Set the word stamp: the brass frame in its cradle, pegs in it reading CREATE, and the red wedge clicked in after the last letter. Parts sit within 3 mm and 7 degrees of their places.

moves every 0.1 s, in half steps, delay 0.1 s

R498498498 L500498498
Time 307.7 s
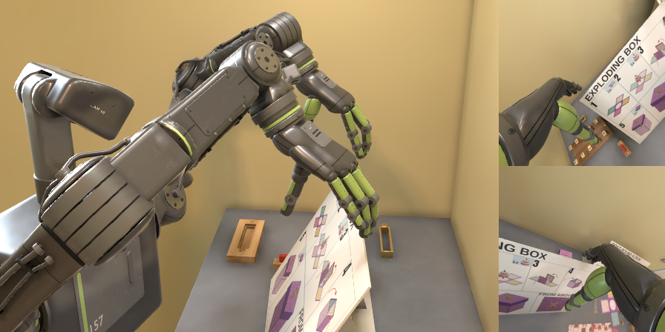C523 R525601446500600500591500458096t515488623i521606624m504606625r487607622l472604602e461572395 L535605523499600500409499541096t515512623i521394624m504394625r487393622l472396602e471590586

R498496498 L500494498
R500486498e502488502 L498484498e500490502
R500472498e502472502 L498472498e500476502
R500462498e500460502 L500462498e500464502
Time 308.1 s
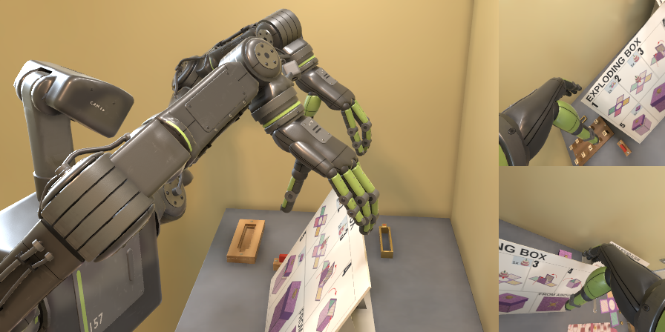C523 R525599446499600499591500458096t515488623i521606624m504606625r487607622l472604602e461571395 L535602523499600500409499541096t515512623i521394624m504394625r487393622l472396602e471589586

R498454498e500456504 L500452496e500458500
R498446498e500456506 L498446498e500452498
R498448498e500456506 L498448498e500454498
R500454498e500458504 L500454498e500460500
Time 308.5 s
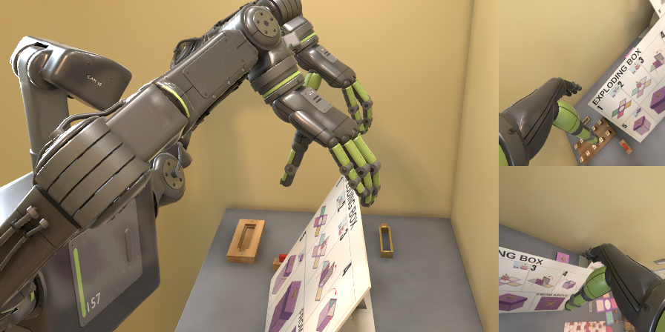C523 R525589446500600500591500458096t515488623i521606624m504606625r487607622l472604602e460562396 L535592523499600500409499541096t515512623i521394624m504394625r487393622l472396602e470579585

R500458498e500460502 L500458498e500462500
R498462498e502460500 L500462498e500464502
R498460498e500458502 L498458498e500462502
R498458498e500458502 L498456498e502462502
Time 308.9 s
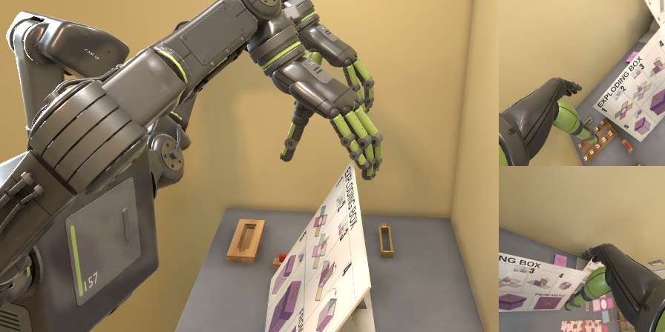C523 R525580446499600499591500458096t515488623i521606624m504606625r487607622l472604602e460553396 L535583523499600500409499541096t515512623i521394624m504394625r487393622l472396602e470570585

R498458498e502460502 L498458498e502462502
R498458498e502460502 L498458498e502462502
R500458498e500458502 L498456498e500460500
R498458498e500458502 L498456498e500460500
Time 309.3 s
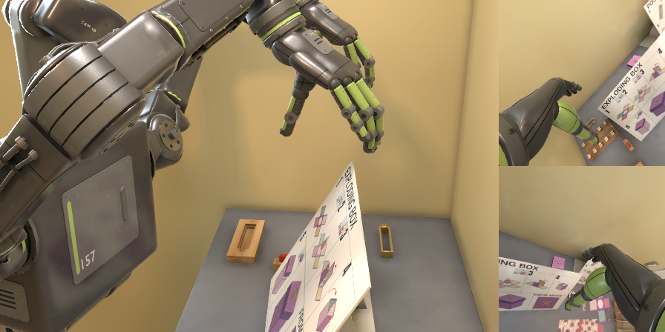C523 R525570446499600500591500458096t515488623i521606624m504606625r487607622l472604602e460544396 L535574523499600500409499541096t515512623i521394624m504394625r487393622l472396602e470561585

R498460498e502460502 L498460498e502462502
R498468498e504462498 L498468498e502468506
R498480498e502474498 L498480498e502482506
hold
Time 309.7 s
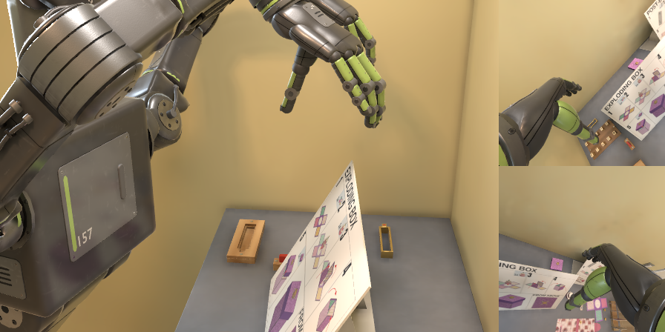C523 R525563446500600500591500458096t515488623i521606624m504606625r487607622l472604602e461535395 L535566523499600500409499541096t515512623i521394624m504394625r487393622l472396602e470552586

L498498498
hold
hold
hold
B500498502
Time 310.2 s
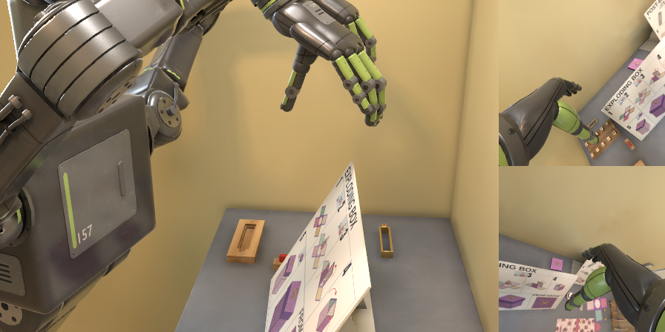C523 R525563446499600500591500458096t515488623i521606624m504606625r487607622l472604602e461534395 L535566523499600500409499541096t515512623i521394624m504394625r487393622l472396602e471551586

B500488509
B500474521
B501460532
R489496482 B502450540
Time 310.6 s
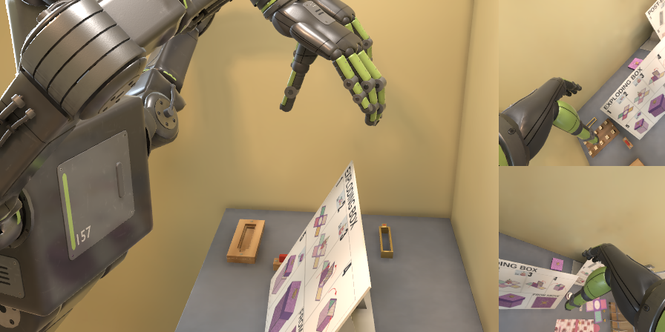C523 R525563446499600499592500460096t515488623i521606624m504606625r487607622l472604602e460534391 L532567523499600499408499538096t515512623i521394624m504394625r487393622l472396602e465551582

B502443544
B502442546
B502446543
B502454537
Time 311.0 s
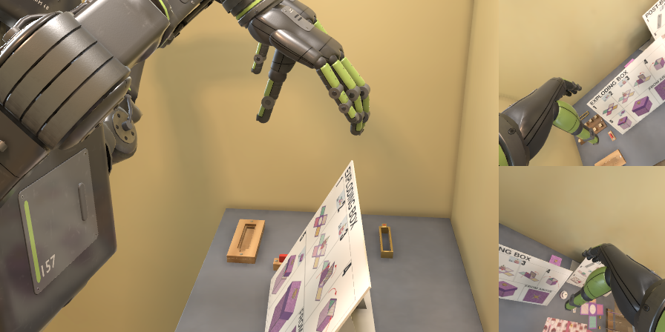C523 R517563434500600500596500473096t515488623i521606624m504606625r487607622l472604602e462534374 L514566512499600500403499526096t515512623i521394624m504394625r487393622l472396602e442551565

B502466528
B501480516
hold
hold
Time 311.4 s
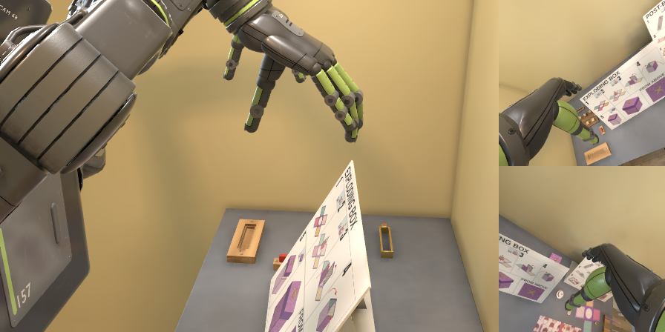C523 R515563428500600500598500481096t515488623i521606624m504606625r487607622l472604602e465534365 L505566505499600500402499517096t515512623i521394624m504394625r487393622l472396602e428552552

hold
hold
hold
hold
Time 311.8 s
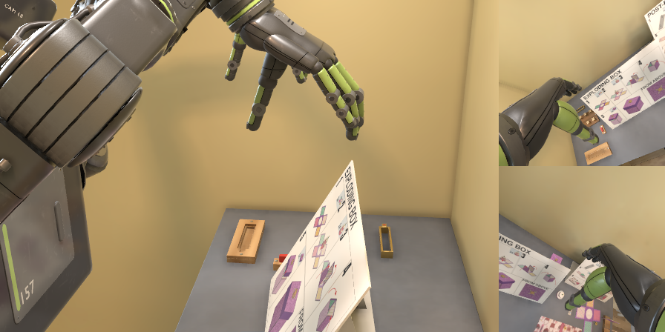C523 R516563431500600499598500481096t515488623i521606624m504606625r487607622l472604602e465534365 L506567508499600499402499518096t515512623i521394624m504394625r487393622l472396602e428552552

hold
hold
hold
hold
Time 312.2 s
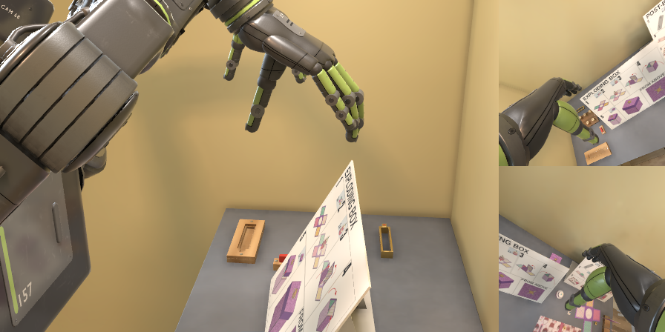C523 R515563429500600500598500481096t515488623i521606624m504606625r487607622l472604602e465534364 L505566506499600500402499518096t515512623i521394624m504394625r487393622l472396602e428551552

hold
Li499500500m500513500r500505501
Li496500500m500539491r500528499l501515506
Li495500500m501556468r501559478l505546502
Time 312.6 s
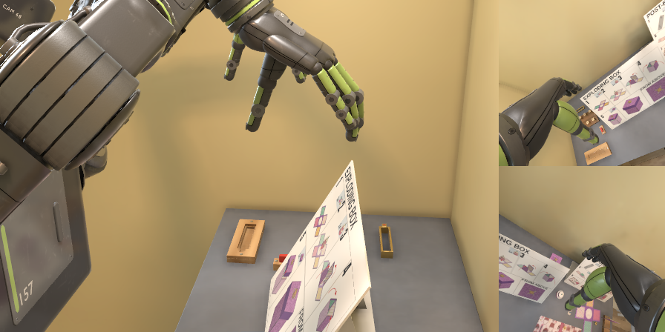C523 R515563430500600499598500481096t515488623i521606624m504606625r487607622l472604602e465534364 L506566506499600499402499518096t515512623i521394624m504397625r487394622l472396602e428551552

Li496500500m502544454r502557452l507562477
Lm502520462r503531449l505545453
Lm501505481r501507469l502516461
Ll500500480
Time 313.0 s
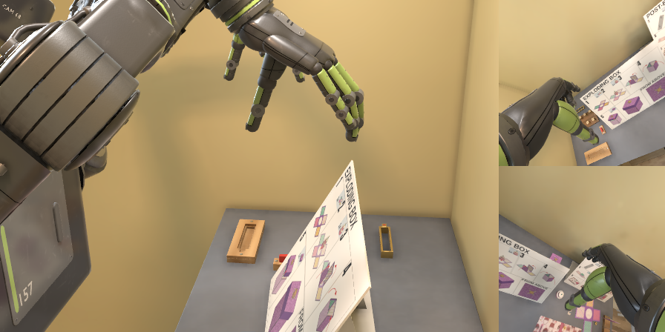C523 R515563430500600499598500481096t515488623i521606624m504606625r487607622l472604602e465534365 L506566506499600499402499518071t515512623i516395624m506456581r490460577l478461580e428551552

Ll501500496
L502504500t500491501i499514501m500500499r500500499l501500497
L515518511t500488501i499517501
L531534525502500500500t500486501i500514501
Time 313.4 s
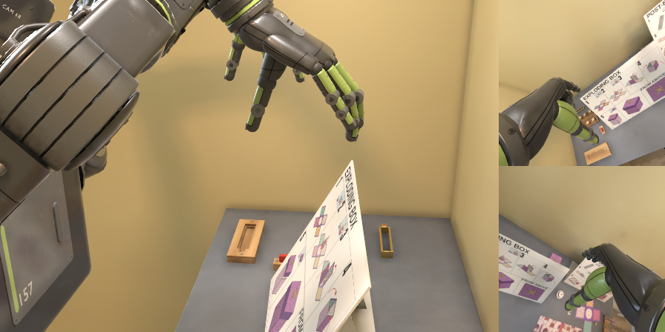C523 R515563430500600499598500481096t515488623i521606624m504606625r487607622l472604602e465534365 L506567506499600499402499518066t515510624i515399625m506457575r490460567l479462561e428552552

L546552538t500488500i500513500
L554564546504498498500t500487500i500513500
L556570550t500488500i500511500
L554570550504500498500t500489500i500505500
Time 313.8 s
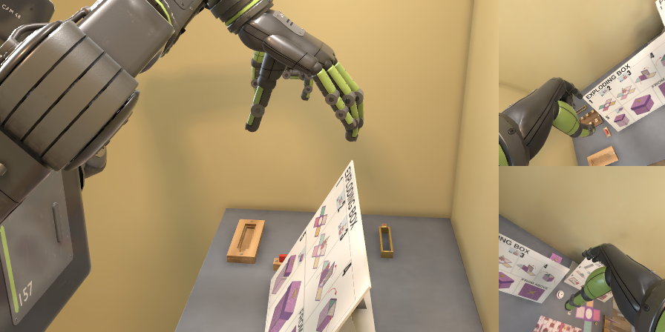C523 R515563430500600499598500481096t515488623i521606624m504606625r487607622l472604602e465534365 L515578514499600501401499517039t515492624i515420625m506457574r490460566l479461560e433559555

L552570550506498500500t500499500i500503500
L552570550506498498500t501487498i502516497m500500498r500499498l500499498
L550572550506498498500t500497500i500502500m500499500r500499500l500499500e518540507
L548572550506498498500t499500500i500499500m500500501e516536505
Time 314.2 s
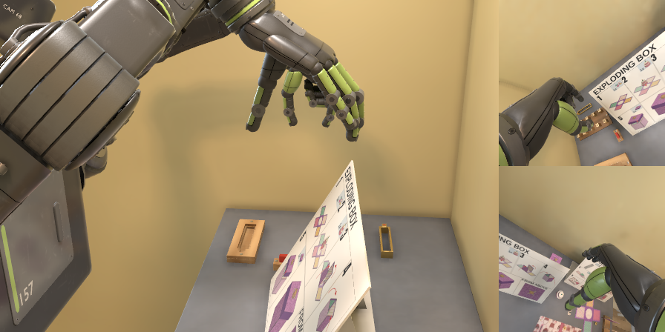C523 R515563430500600499598500481096t515488623i521606624m504606625r487607622l472604602e465534364 L528594526500600504401499516024t515482624i516429625m506457574r490460566l479461559e439570558

L546574552506498498500t499502501i499493501r500500501e522536503
L546574552506500498500
L544574552506500498500
L544574552506498498500
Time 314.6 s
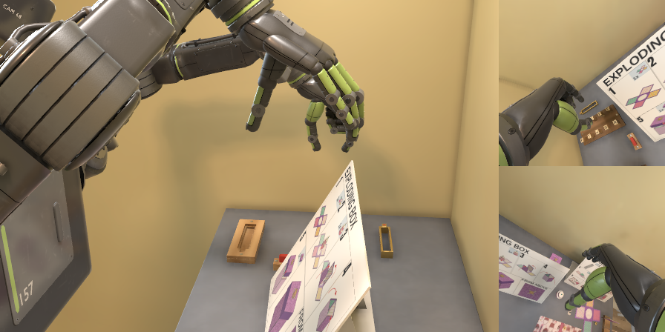C523 R515563430500600499598500481096t515488623i521606624m504606625r487607622l472604602e465534364 L539611538501600507401499516023t515481625i515427625m506457574r490459566l478460560e443579559

L544574552506498498500e542600490
L544578550506498500500
L546574548506498498500
L548574546
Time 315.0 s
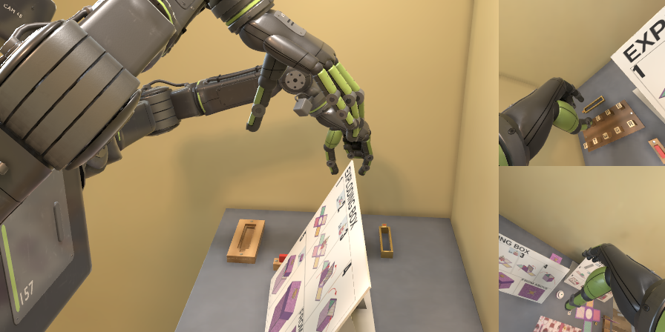C523 R515563430500600499598500481096t515488623i521606624m504606625r487607622l472604602e465534364 L549629550501599511401499515023t515480625i515427625m506457575r490459566l478460560e452598557

L552572544504498498500
L556574540504498498500
L561576531
L557576521504500498500
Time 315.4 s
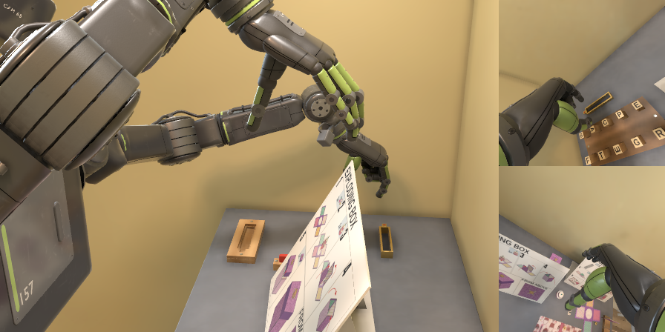C523 R515563430500600499598500481096t515488623i521606624m504606625r487607622l472604602e465534364 L561646559502599513401500514023t515480625i515427625m506457575r490459566l478460560e463611549

L545572512
L528560507
L514542503
L502526502
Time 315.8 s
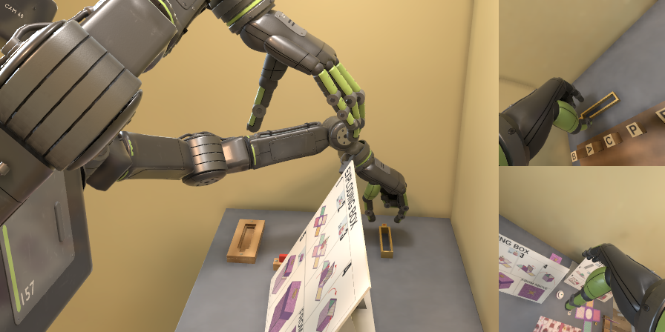C523 R516563430500600499598500481096t515488623i521606624m504606625r487607622l472604602e465533364 L572662563502599515401500515023t515480625i515427625m506457575r490459566l478460560e475616539

L498510500
L498500498500498500500
hold
L498496498500500500500
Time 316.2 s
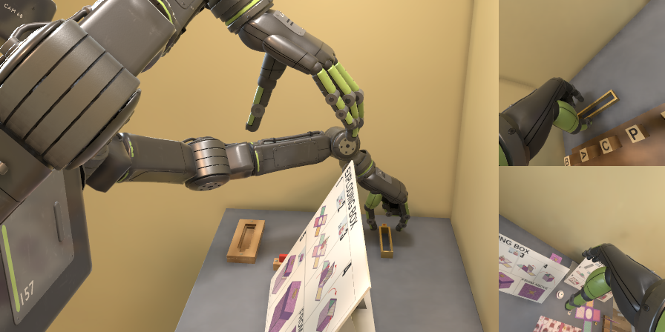C523 R515563430500600499598500481096t515488623i521606624m504606625r487607622l472604602e465533364 L572667563502599515401500514023t515480625i515427625m506457575r490459566l478460560e476617538

hold
hold
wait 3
L494494496
L494492496
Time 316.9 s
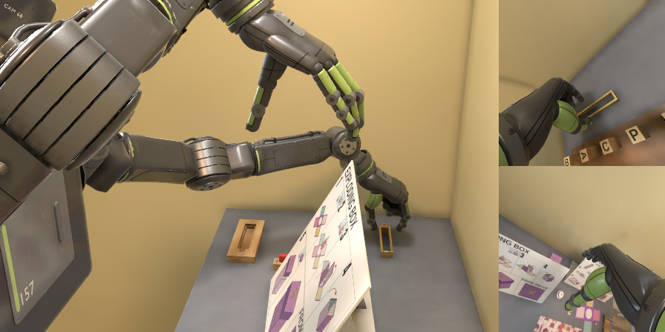C523 R515563430500600499598500481096t515488623i521606624m504606625r487607622l472604602e465533364 L572667563502599515401500514023t515480625i515427625m506457575r490459566l478460560e476617538

hold
hold
hold
L496502494
L494508492
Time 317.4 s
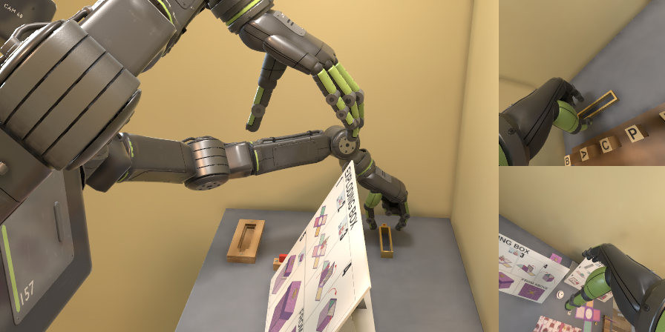C523 R515563430500600499598500481096t515488623i521606624m504606625r487607622l472604602e465533364 L572666563502599515401500514023t515480625i515427625m506457575r490459566l478460560e476617538

L494514494502502500500
L496518496t500493500i500504500
L496518496502500500500
L496512496t500493500i500504500
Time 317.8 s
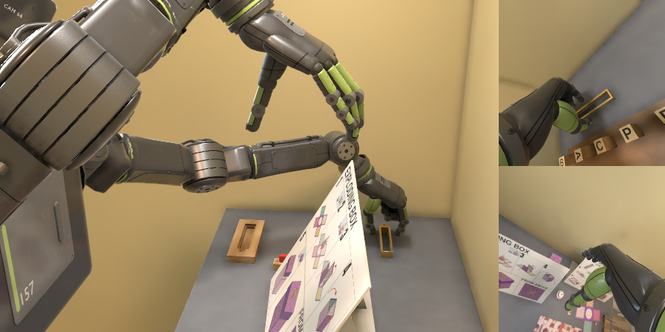C523 R515563430500600499598500481096t515488623i521606624m504606625r487607622l472604602e465533364 L571670562502599516401500515021t515478625i515427625m506457574r490459566l478460560e475619538

Lt500494500i500504500
L498498498t500495500i500504500
Lt500495500i500505500
Lt500498499i500501500
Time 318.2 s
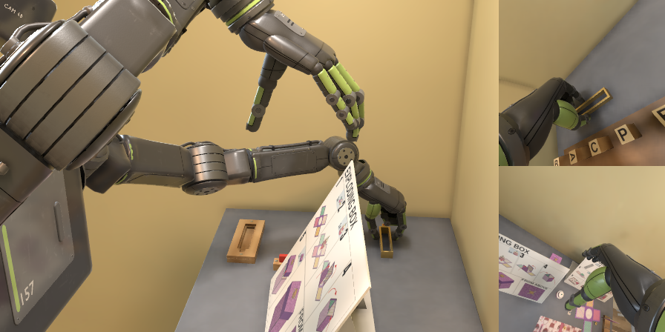C523 R515563430500600499598500481096t515488623i521606624m504606625r487607622l472604602e465533364 L571672562502599516401500515010t515470625i515432625m506457574r490459566l478460560e475620538

Lt500494498i500505499m500500499r500500499l501500499
Lt501490497i501509498m500500497r500500497l501500497
Lt501490497i501510497
L498492498t501489497i501510497m500500497r500500497l501500497
L498476498m500500497r500500497
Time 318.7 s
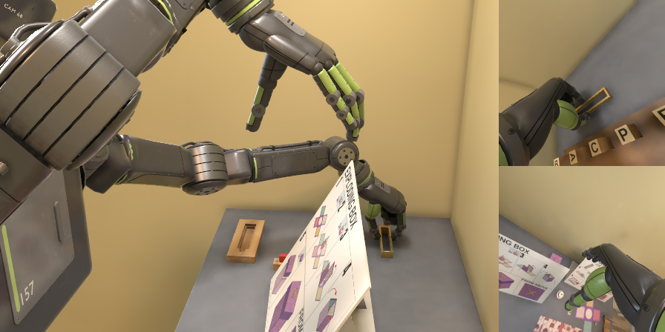C523 R515563430500600499598500481096t515488623i521606624m504606625r487607622l472604602e465533364 L571672562502599516401500515008t515469624i515434625m506457572r490460564l479460557e475620538

L496454498500498500500m500500497l500500498
L486430497500484500500m500500497r500500497l500500498
L474416497500466500500
L456430498500450500500m500500497r500499497l500499498
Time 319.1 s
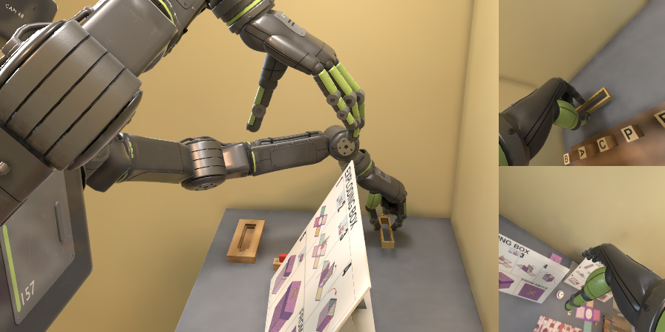C523 R516563430499600499598500481096t515488623i521606624m504606625r487607622l472604602e465533364 L571663562501599516400499510008t515469624i515434625m506457568r490460560l479460555e473618540

L440456499500438498500
L434476499500434498500m500500497r500499498l500499498
L438486501500434500500
L442492501500434500500
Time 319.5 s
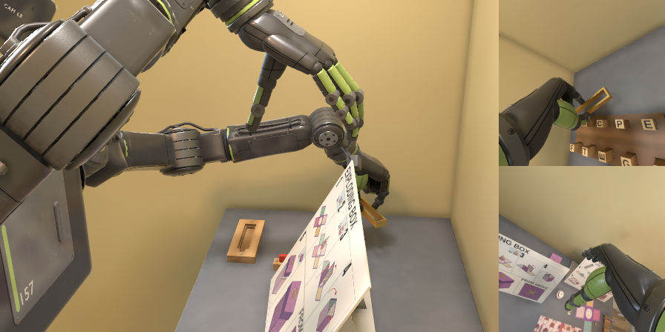C523 R515563430500600499598500481096t515488623i521606624m504606625r487607622l472604602e465533364 L559653562495599516405501467008t515469624i515434625m506456565r490459558l478459553e462614549

L444496501500434500500t500489497m500499499r500499499l500499499e490496506
L444496501500434500500
L444496503498434500500
L446498500498432500500
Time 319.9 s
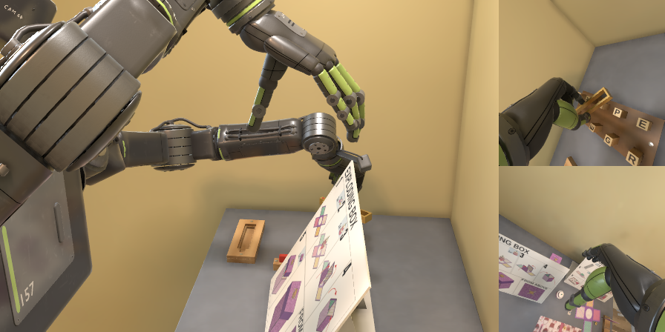C523 R516563430499600499598500481096t515488623i521606624m504606625r487607622l472604602e465534364 L547653562489599512432502426009t515469624i515434625m506456563r490458556l478458551e459613551

L446500500500432500500
L448498500500434500500
L450498500498436500500
L454498500498442500500e512502493
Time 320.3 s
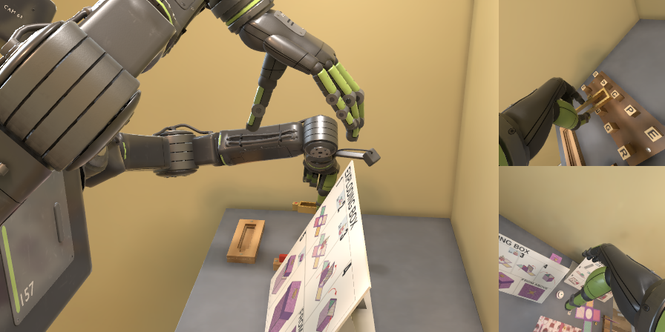C523 R515563430500600499598500481096t515488623i521606624m504606625r487607622l472604602e465534364 L535653563486599506476502403009t515469624i515434625m506456563r490458556l478458551e460616549

L460498498498448500500e509460512
L462496498500450502500e505426522
L458496502500450500500e505424520
L456496502498448500500e503432514
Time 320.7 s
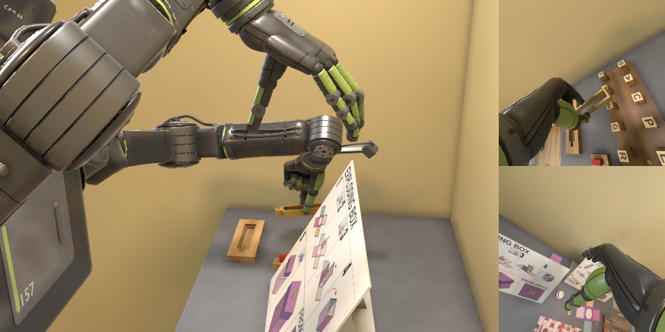C523 R515563430500600499598500481096t515488623i521606624m504606625r487607622l472604602e465534364 L526653563485599500517502401009t514469624i515434625m506456563r490458556l478458551e462609551

L454496500498448500500e502444510
L452496502500446500500e498452508
L448498502500444500500e494458508
L444498501500440498500e488464511
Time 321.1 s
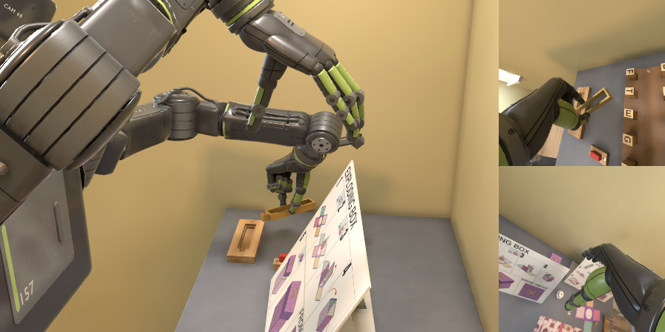C523 R515563430500600499598500481096t515488623i521606624m504606625r487607622l472604602e465533364 L517653564487599494554502416009t514469624i515434625m506456563r490458556l478458551e461596553

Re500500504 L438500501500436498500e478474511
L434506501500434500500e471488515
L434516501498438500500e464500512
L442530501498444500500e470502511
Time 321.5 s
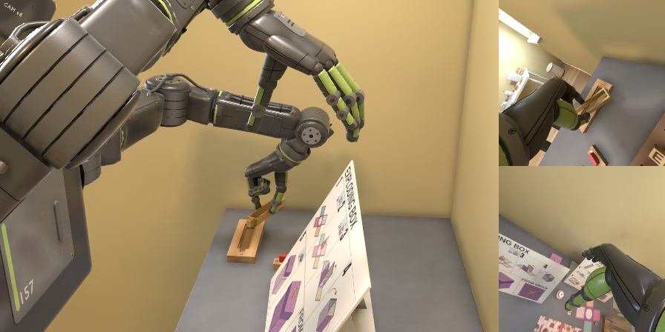C523 R516563430500600499598500481096t515488623i521606624m504606625r487607622l472604602e465533364 L504654564492599489587501450009t514469624i515434625m506456563r490458556l478458551e456590556

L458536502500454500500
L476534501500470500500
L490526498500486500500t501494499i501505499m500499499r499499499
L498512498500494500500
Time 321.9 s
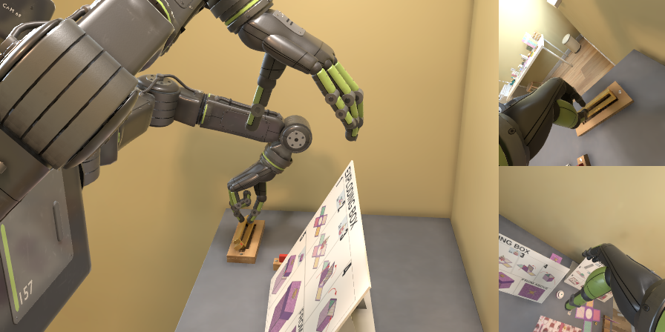C523 R515563430500600499598500481096t515488623i521606624m504606625r487607622l472604602e465533364 L495662565497599487598501482000t515460622i516442623m507456563r490458556l478458551e451590558

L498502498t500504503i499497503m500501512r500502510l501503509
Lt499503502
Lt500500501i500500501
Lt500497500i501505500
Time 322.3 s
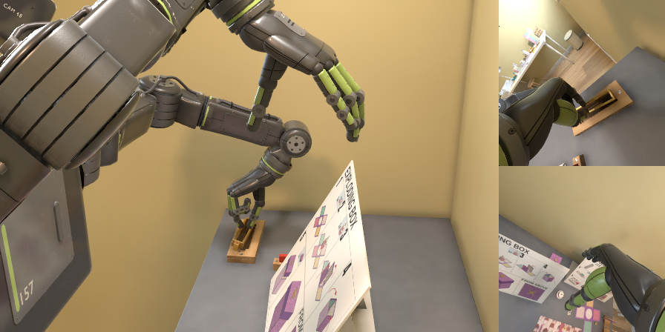C523 R516563430499600499598500481096t515488623i521606624m504606625r487607622l472604602e465533364 L495664565497599487599501485000t515461624i516440626m507457572r490460564l479461558e452591557

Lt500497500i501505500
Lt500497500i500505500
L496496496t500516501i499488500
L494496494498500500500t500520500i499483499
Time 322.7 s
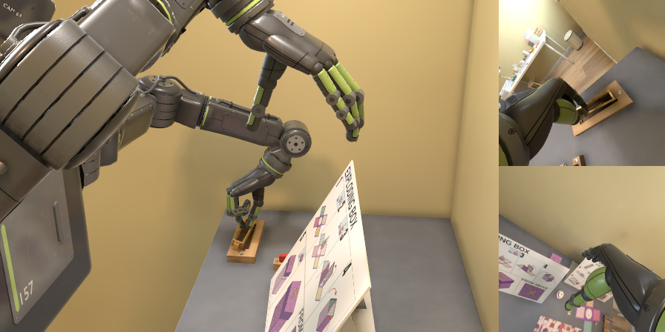C523 R515563430500600499598500481096t515488623i521606624m504606625r487607622l472604602e465533364 L495664565497599487599501485000t515458624i516445626m507456575r490460566l479461560e452591557

L492494494
L492494494498502498500i499493500
L492494494498502498500t500503500
L492494496498502500500
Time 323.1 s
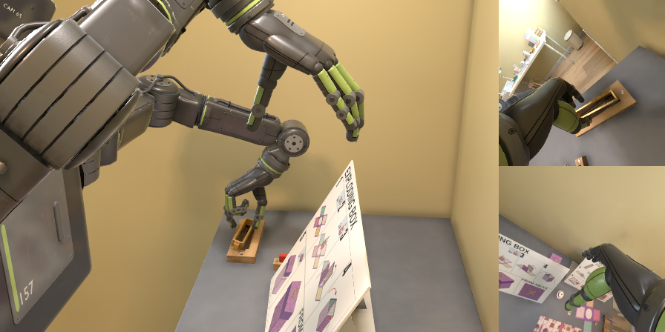C523 R515563430500600499598500481096t515488623i521606624m504606625r487607622l472604602e465533364 L494663564497599485599500484020t515477624i515428625m507456575r490460566l479461560e450591558

L494496496
L496496496498500500500
L498500496
L498504498
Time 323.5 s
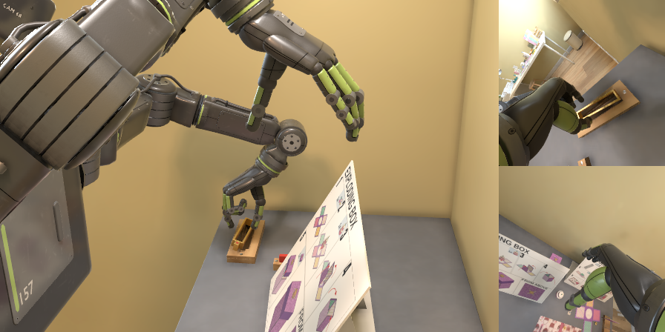C523 R515563430500600499598500481096t515488623i521606624m504606625r487607622l472604602e465533364 L493663563497599484599500483021t515479624i515428626m507456575r490460566l479461560e449590558

L498506498
L498506498
L498508498
L498508498
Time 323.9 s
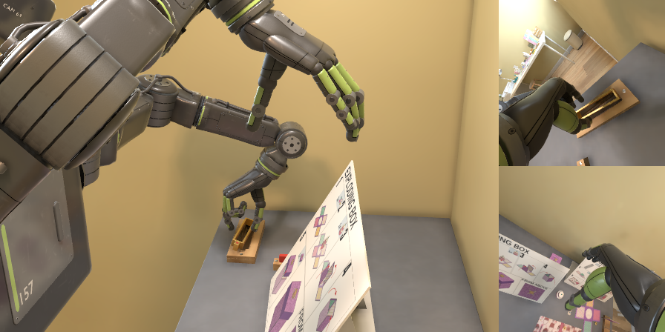C523 R515563430500600499598500481096t515488623i521606624m504606625r487607622l472604602e465533364 L493664563497599483599500483021t515479624i515428626m507456575r490460566l479461560e450591558

L498508498
L496508498
L498506498
L498506498
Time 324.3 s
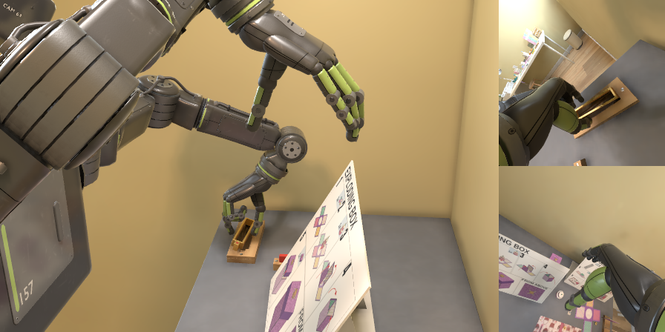C523 R515563430500600499598500481096t515488623i521606624m504606625r487607622l472604602e465533364 L493667563497599483599500484021t515479624i515428626m507456575r490460566l479461560e451591558

L500506498
L504502498
L508498498
L508496498
